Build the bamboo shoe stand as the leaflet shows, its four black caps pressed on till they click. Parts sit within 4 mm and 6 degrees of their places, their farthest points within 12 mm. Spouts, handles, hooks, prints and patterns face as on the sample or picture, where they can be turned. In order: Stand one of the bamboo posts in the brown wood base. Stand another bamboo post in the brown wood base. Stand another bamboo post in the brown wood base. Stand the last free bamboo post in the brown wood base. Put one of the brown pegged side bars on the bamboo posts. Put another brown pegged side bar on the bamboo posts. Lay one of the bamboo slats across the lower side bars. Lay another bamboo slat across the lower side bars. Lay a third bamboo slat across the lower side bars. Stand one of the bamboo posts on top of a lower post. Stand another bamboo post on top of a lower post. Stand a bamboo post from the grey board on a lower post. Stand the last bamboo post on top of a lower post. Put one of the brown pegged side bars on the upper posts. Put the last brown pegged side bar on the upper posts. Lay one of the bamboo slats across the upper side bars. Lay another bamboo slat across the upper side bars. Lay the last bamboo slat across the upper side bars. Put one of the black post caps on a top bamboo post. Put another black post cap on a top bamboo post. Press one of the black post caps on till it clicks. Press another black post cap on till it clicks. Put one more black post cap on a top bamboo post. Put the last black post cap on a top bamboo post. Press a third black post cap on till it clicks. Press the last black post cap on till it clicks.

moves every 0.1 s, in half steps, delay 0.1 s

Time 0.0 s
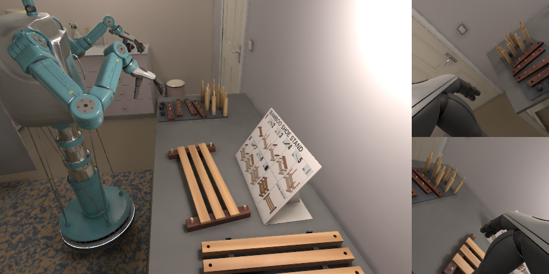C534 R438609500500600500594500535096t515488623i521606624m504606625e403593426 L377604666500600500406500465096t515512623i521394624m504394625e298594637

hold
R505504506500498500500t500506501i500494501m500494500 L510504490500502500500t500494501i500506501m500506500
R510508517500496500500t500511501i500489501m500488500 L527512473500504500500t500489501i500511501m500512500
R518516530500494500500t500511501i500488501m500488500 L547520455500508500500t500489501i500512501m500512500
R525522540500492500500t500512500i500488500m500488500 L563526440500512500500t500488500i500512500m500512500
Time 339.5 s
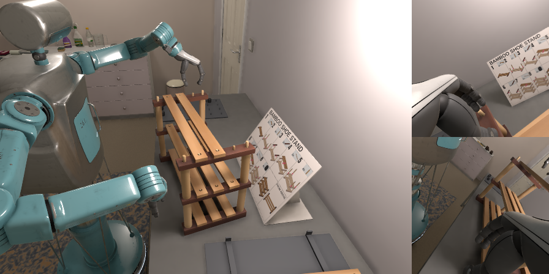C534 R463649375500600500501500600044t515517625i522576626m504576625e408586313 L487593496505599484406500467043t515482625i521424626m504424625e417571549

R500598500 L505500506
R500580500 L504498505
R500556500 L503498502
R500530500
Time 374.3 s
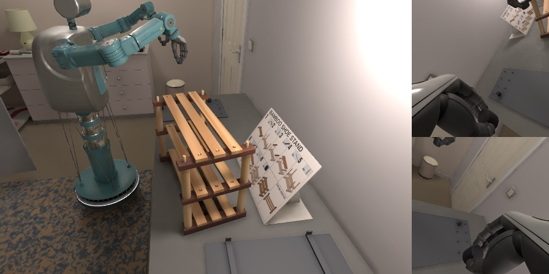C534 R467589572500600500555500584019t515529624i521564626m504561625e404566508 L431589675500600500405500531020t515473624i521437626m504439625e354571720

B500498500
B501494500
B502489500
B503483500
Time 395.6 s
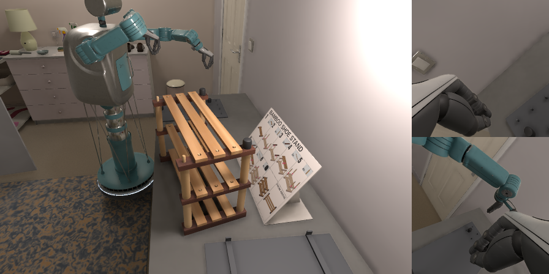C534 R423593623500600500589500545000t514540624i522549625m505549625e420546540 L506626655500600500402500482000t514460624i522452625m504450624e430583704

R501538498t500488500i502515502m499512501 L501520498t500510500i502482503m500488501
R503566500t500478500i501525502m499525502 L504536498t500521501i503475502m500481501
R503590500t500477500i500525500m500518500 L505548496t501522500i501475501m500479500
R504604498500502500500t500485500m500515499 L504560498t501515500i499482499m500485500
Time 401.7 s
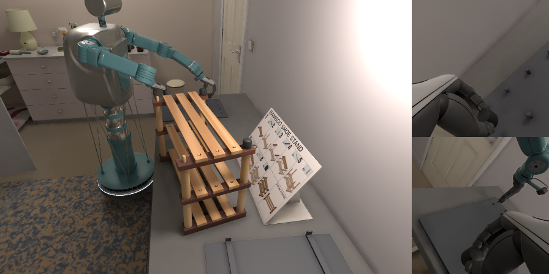C534 R427669621501600500590500543020t516525624i521562625m504558625e425601544 L509672653501600500401501484020t514472625i521436626m504438625e428606691

R546422457499490502500t501514497i500492498e496424433 L479422509500508500500t501485496i500512497
R554426450499490502500t500512498i500493498e486426428 L467424511500514500500t501483495i500513496m501504499
R556430447500490500500e477428426 L461426513500518500500t501482495i500514496
R556430447500490500500t500512497i499492497 L459426515500518503500t502481494i499514495m500505498
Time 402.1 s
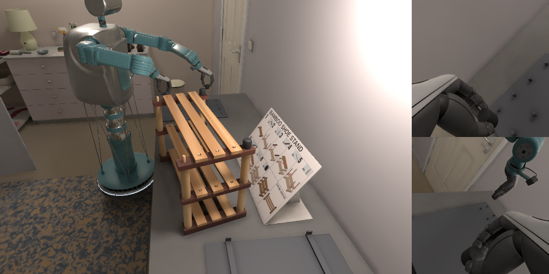C534 R439650610500600499587500550019t515526625i521562625m504558625e423582527 L503653655501600499400501494020t513472625i522436626m504437625e427596707

R557432445500488500500t501514496i499491497m500495498 L459426515500516503500
R559432446500488500500t501516496i499490497 L461426513499516502500
R559430446500490500500i500489497 L461426513500518500500e483460547
R556430447500490500500t501516496m501494498 L459428515500518500500
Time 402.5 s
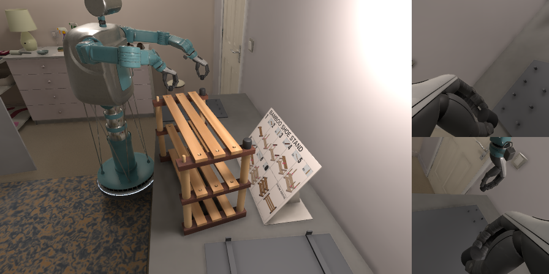C534 R450637600500600500583500556019t515526624i521562625m504558625e418572517 L495640658501600499400501504019t513471624i521436626m504438625e424591715

R556432447500490500500e466454465 L459428515500516503500
R557430445500490500500e469462475 L459426515500516503500e490480517
R557430445499490502500 L461426513499516502500e478468534
R556432447499488502500 L461428516499516502500
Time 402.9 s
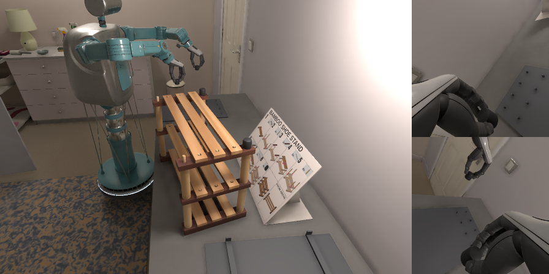C534 R463620587500600500578500562019t515526624i522562625m504558625e409562509 L485622661500600500402500518019t513471624i521436626m504438625e418582725

R556432447500488500500 L461424516500516500500
R556432447500488500500 L459424515500518500500
R556432447498488499500 L459426515500518500500
R556432447498488499500 L461428516500516503500
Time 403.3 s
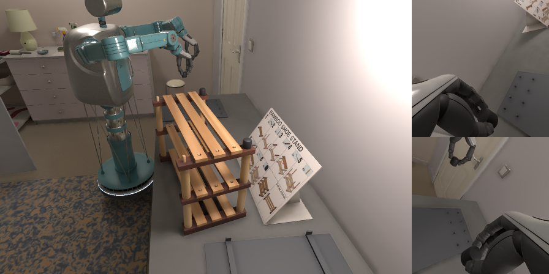C534 R474607577500600500573500568019t515526624i522562625m504558625e407561507 L477608664501600500404501529019t513471624i521436626m504438625e415577730

R556434447500490500500e510484517 L462430515500514503500
R555436448500490500500t502517495 L465434511500514500500
R546442457498490499500 L470444510500512500500
R535458469 L479460509499510502500t504481494
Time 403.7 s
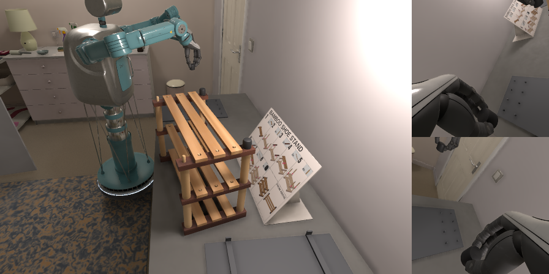C534 R487592565500600500567500574019t516526624i522562626m504558626e411558513 L469592667500600500408500540019t513471624i521436626m504438625e410571735

R522474479498496499500 L488474503499506502500
R510488490t502514497i499490497m500495498 L494490501e495492504
Rt502511497i499492497m500496498 Le495492504
hold
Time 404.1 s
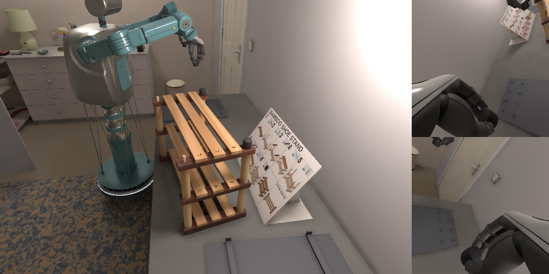C534 R490588562500600500565500576019t516526624i522562626m504558626e412557515 L467588668500600499410500543019t514471624i521436626m504438625e409569735

R500502500t501511497
hold
hold
B500497500
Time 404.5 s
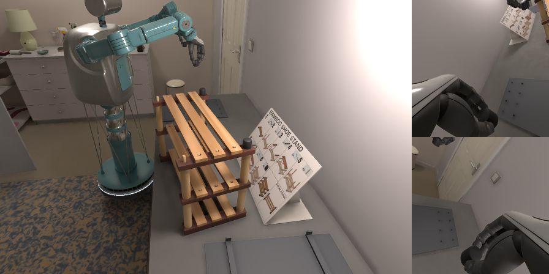C534 R490588562500600499565500576019t516525624i522562625m504557625e412557515 L467589668500600499410500543019t514471624i521436626m504438625e409569735

B499492501
B499486501
B499480501
B498474502
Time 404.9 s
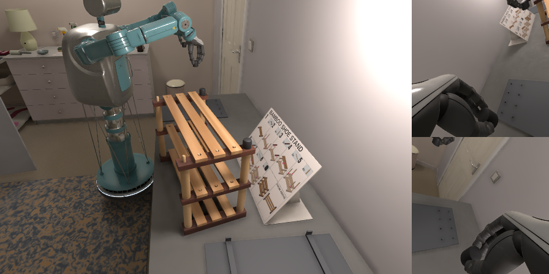C534 R489588558500600499565500576019t516525624i522562625m504557625e412557512 L466589664500600499409500542019t514471624i521436626m504438625e408569732

B497468503
B497463503
B497459503
B497454504
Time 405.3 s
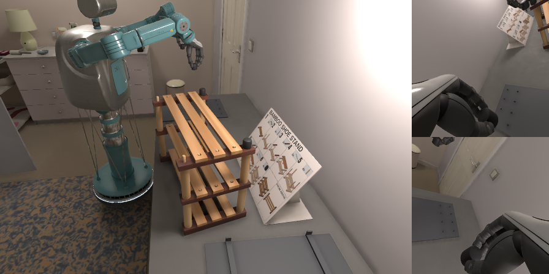C534 R488588545500600499565500576019t516525624i522562625m504557625e411557499 L464589650500600499409500542019t514471624i521436626m504438625e406569719

Lt502482495i499515495 B496450504
B496446504
B496442505
B496439505
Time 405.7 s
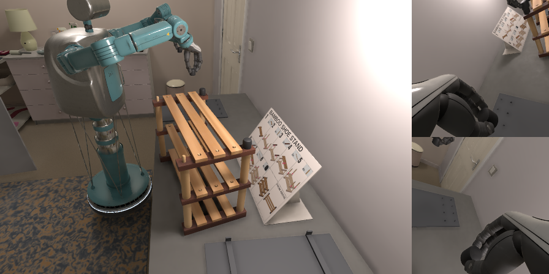C534 R486588524500600499564500577019t516525624i522562625m504557625e410557477 L461589629500600499409500541019t514472625i521436626m504438625e402569698

R501500498502500501500 B495436505
B495434505
B495432506
B495430506
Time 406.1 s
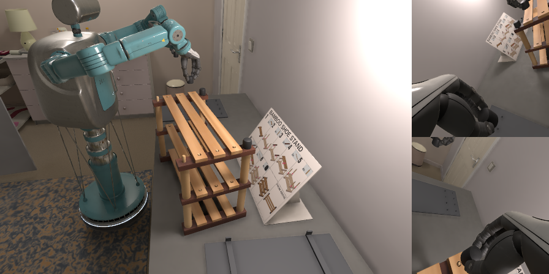C534 R485588497500600500562500578019t516525624i522562625m504557625e410557450 L458589602500600499408500539019t514472625i521436626m504438625e398569670

B495428506
B495428506
Rt500512498m500497499 B495428506
B495429505
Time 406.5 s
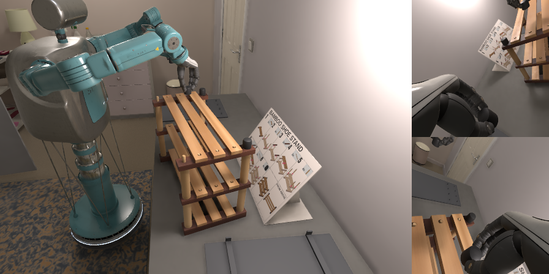C534 R484588468500600500561500579019t516525624i522562625m504557625e410557420 L455589572500600499407500537019t514472625i521436626m504438625e393569640

B495430505
B495431506
B495433506
B495435505
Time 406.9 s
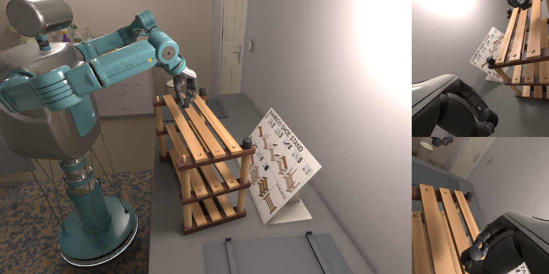C534 R483588439500600500559500580019t516525625i522562625m504558625e410557390 L453589542500600499407500536019t514472625i521436626m504438625e390569609

B495437505
B496441505
B496444504
B496448504
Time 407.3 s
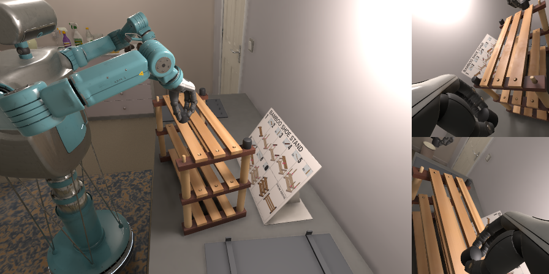C534 R483588411500600500558500581019t516525625i522562625m504558625e411557357 L451589514500600499406500534019t514472625i521436626m504438625e387569576

B496452504
B497457504
B497462503
B498467502
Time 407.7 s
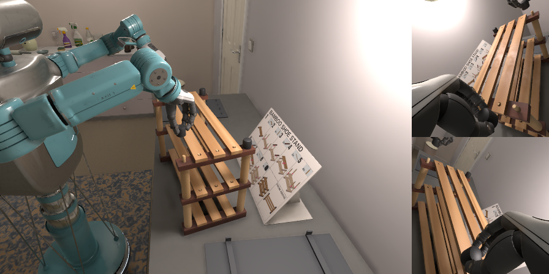C534 R483588395500600500557500582019t516525625i522562625m504558625e411557342 L450589497500600499406500533019t514472625i521436626m504438625e385569561

B498472502
B498478502
B499484502
B499489501
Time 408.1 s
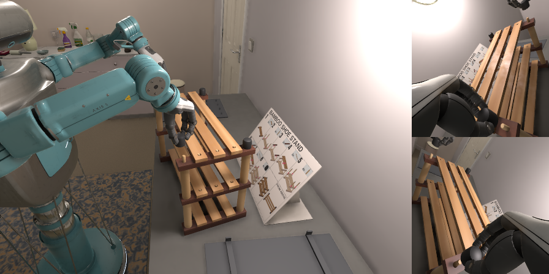C534 R483588384500600500557500582019t516525625i522562625m504558625e412557330 L449589486500600499405500532019t514472625i521436626m504438625e384569548

hold
hold
hold
L500500503
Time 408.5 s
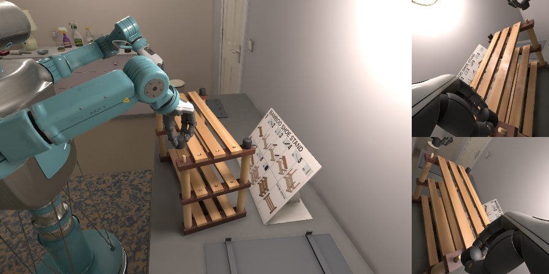C534 R483588382500600500557500582019t516525625i522562625m504558625e412557327 L449589485500600499405500532019t514472625i521436626m504438625e384569545

hold
hold
hold
Lt501482495
hold
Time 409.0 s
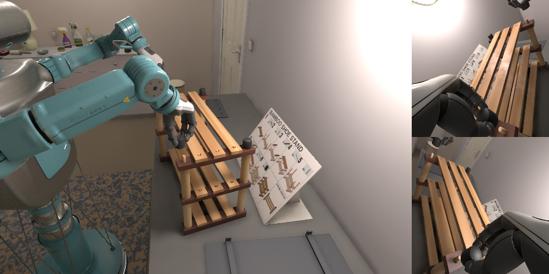C534 R483588382500600500557500582019t516525625i522562625m504558625e412557327 L449589485500600499405500532019t514472625i521436626m504438625e384569546

hold
R504516505500498500500 L499516504
R506534512 L499532509500498500500
R509540514500498500500 L500536510501496498500
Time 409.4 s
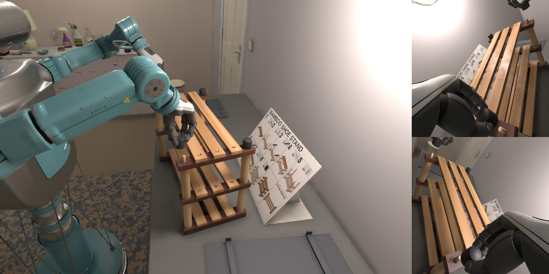C534 R484589383500600500556500583019t516525625i522562625m504558625e412558327 L449590485500600499405500532019t513472625i521436626m504438625e384569546

R507532510500498500500 L500532507
R504520505500498500500 L499518504
hold
hold
